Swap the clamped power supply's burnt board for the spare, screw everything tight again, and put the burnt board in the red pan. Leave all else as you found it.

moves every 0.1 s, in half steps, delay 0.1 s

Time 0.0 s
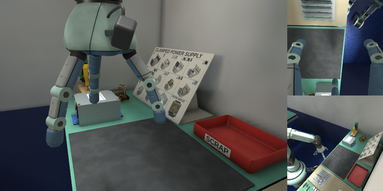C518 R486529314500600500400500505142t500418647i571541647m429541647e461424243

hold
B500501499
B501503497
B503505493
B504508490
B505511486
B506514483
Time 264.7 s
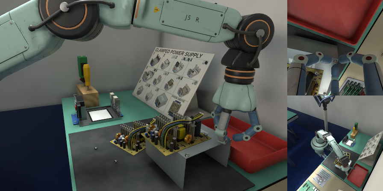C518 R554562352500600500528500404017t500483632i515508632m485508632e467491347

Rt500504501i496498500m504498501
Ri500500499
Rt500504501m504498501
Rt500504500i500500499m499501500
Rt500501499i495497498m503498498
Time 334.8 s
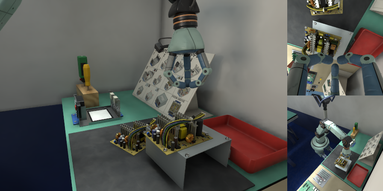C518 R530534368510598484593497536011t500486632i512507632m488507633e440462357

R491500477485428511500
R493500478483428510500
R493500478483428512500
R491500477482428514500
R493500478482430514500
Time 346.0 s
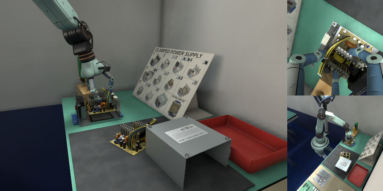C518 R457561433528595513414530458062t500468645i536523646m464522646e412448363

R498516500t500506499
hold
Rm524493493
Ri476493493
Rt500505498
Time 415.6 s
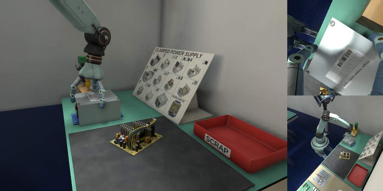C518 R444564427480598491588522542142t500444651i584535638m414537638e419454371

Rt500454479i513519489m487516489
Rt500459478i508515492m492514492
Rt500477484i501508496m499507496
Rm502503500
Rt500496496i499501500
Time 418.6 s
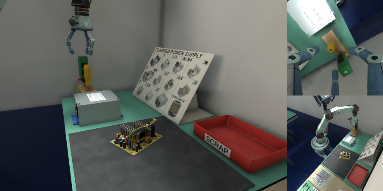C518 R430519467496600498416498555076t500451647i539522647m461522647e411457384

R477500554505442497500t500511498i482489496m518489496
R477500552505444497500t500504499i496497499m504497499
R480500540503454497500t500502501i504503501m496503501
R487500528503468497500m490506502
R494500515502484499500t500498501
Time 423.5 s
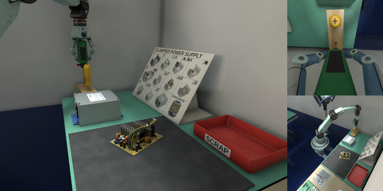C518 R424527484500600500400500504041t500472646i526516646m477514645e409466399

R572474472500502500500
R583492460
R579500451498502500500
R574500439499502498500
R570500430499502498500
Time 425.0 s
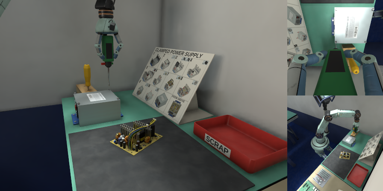C518 R461523454501600499400501508040t500472646i526515646m478514645e419457379

R500500500
hold
Ri465475475m532481479
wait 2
R499506498
R499512496
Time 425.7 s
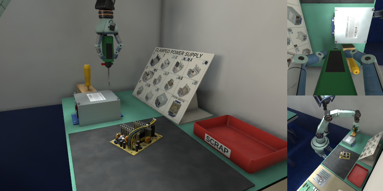C518 R461523454501600499400501508040t500472646i526515646m478514645e419457379

hold
R500500498
R500498500
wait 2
R500500500m531481480
R500504498
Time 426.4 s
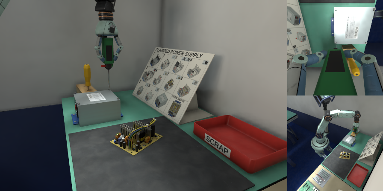C518 R461525454501600499400501508040t500472646i526515646m478514645e419457378

R500508498
R498510500
R498510500
R500512500
R500516500
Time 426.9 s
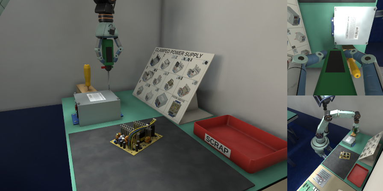C518 R461527453501600499400501508040t500471646i526515646m478513645e419457378

R500518500
hold
Ri463479476m532481478
R500516502
hold
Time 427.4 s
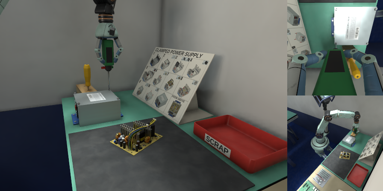C518 R461527453502600499400502508040t500471646i526515646m478513645e419457378

R500516502
hold
hold
hold
hold
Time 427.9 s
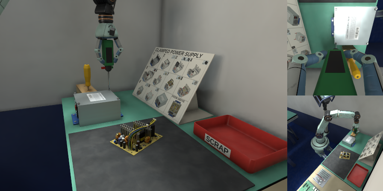C518 R461527453502600499400502508040t500472645i526516646m478513645e419457378

R500516502i465478477
hold
hold
hold
R500516500
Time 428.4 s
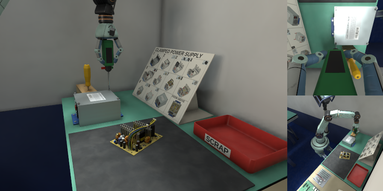C518 R461527453502600499400502508040t500472645i526516646m478513645e419457378

hold
hold
hold
hold
hold
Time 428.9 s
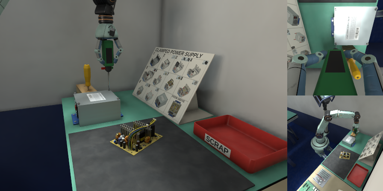C518 R461528453502600499400502508040t500472645i526516646m478513645e419457378

R500516502
Rt500529486i462479476m529479479
Ri458482476m524476481
Ri454486475m519472483
Ri452487475m517471483
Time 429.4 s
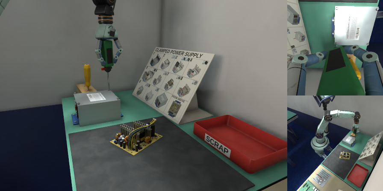C518 R461528454502600499400502506041t500473644i535510646m488520642e419457378

hold
Ri452489475m516469483
hold
Rt501527487i451490475m516468483
hold
Rt501527487i450491474m515467483
Rt501528487i449491473m515466482
hold
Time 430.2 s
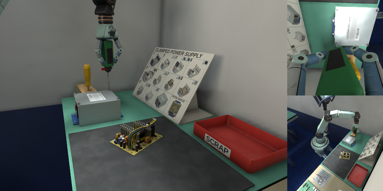C518 R461528453502600499400502505041t500473645i534511646m487518643e419457378

Rt501528487i448491471m514465482
R500506500500502502500t501528487i450489471m514465482
R500498502500496502500t501528487m514464482
R500498502500486502500t502528486i452489471
R501498502500476502500t502529486i455487472m516465480
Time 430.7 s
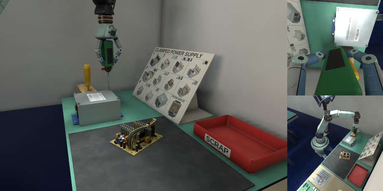C518 R461528453502600499400502499039t500472645i526517646m483515644e419457378

R501498502500470500500t502529486i458485474m518467480
R501498502500468500500t502530485i464482476m521469478
R500492500500476500500t502530485i468481478m525471478
R500484500500490500500t501531484i472479479m527474478
R500478502500510500500t501531484i474478480m529476478
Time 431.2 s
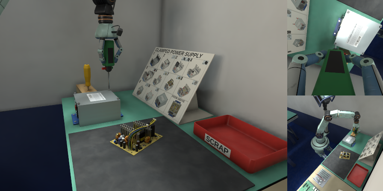C518 R461527453502600499404502471038t500471646i514521644m474509645e419457378

R500472502500528500500t500530485i476473479m536485477
R500466500502544500500
R503464495502552500500
R513464470502538499500
R524472444500520498500i468476476m528481479
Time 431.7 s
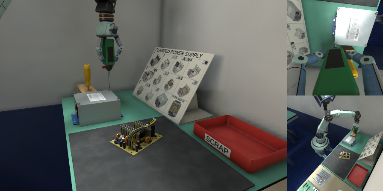C518 R462524453501600499400501502037t500470646i522517646m481513645e419457378

R534500428
R540504419
R541500413t500531484i469476477m529483479
R538500417
R529500437
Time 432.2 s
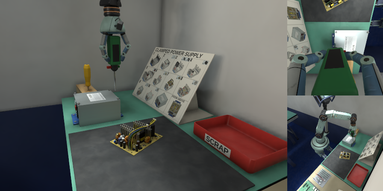C518 R472523432501600499400501507037t500470646i522517646m481513645e417451366

R521500454
R512498476
hold
R500498500
hold
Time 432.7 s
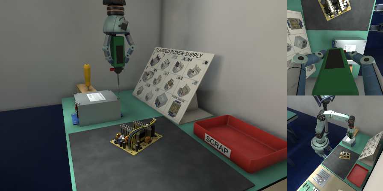C518 R476523424501600499400501507037t500470646i522518646m481513645e416449361

R498500500
R498506501496500499500
R496510501494500501500i469475477m530484479
R498508501
R500502500498500500500
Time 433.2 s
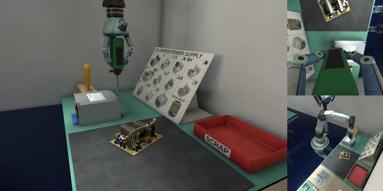C518 R475525424501600496400502507037t500470646i522518646m481513645e416450362

hold
hold
R498500501
R498502501
R498506500
R498510500
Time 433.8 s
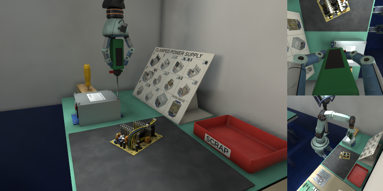C518 R475525424502600495400502507037t500470646i522518646m482513645e417450363

R500510500
R500510500
R500514500
R500516500i469474477
hold
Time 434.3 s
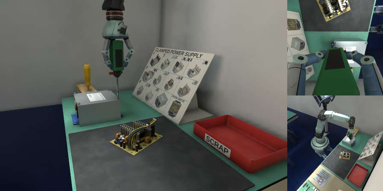C518 R475527424502600496400502507037t500471646i522518646m482514644e417450363

R500516500
hold
hold
hold
R500516500
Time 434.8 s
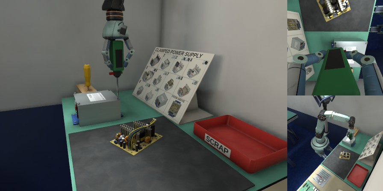C518 R475527424502600496400502507037t500471646i523517646m483514644e417450363

hold
hold
hold
R500516500
hold
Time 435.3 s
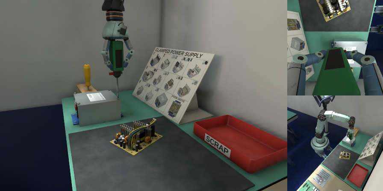C518 R475527424502600496400503507037t500471646i523517646m483514644e417450363

Rm527483481
hold
hold
hold
R500516500
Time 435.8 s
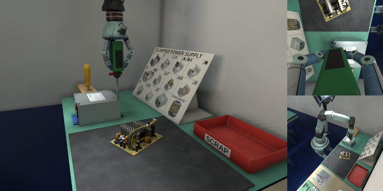C518 R475527424502600496400503507037t500471645i523517646m483514644e417450363

hold
hold
hold
hold
R500514500
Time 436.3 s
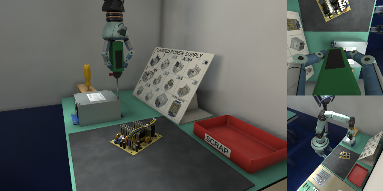C518 R475528424502600496400502507037t500471645i523517646m483514644e417450363

hold
hold
hold
hold
hold
